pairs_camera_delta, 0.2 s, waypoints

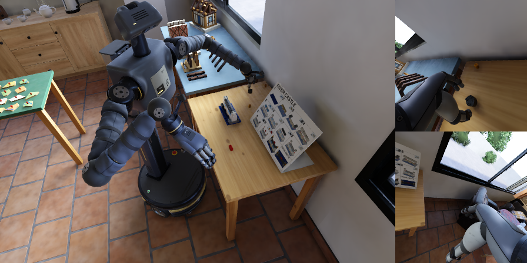R 0 83 819, 8 68 73, 90 27 -35, 96, tips 15 -12 123, 21 106 124, 4 106 125, -13 107 122, -28 104 102. L 379 -331 1645, 8 68 73, -47 67 -57, 55, tips 15 -11 124, 24 -82 126, 6 -81 125, -10 -40 66, -22 -40 60. Base. Camera 1075, -8 -68 -73

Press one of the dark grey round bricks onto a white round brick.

R: position x=+0 y=+1 z=-1 | L: position x=+1 y=+0 z=+1 rotation rx=+0.4 ry=+0.1 rz=-0.1 grip=-1 thumb thumb_x=+0 thumb_y=+0 thumb_z=+0 index index_x=+0 index_y=+0 index_z=+0 middle middle_x=+0 middle_y=+0 middle_z=+0 ring ring_x=+0 ring_y=+0 ring_z=+0 little little_x=+0 little_y=+0 little_z=-1 | base forward=+0 left=+0 turn_left=+0.0
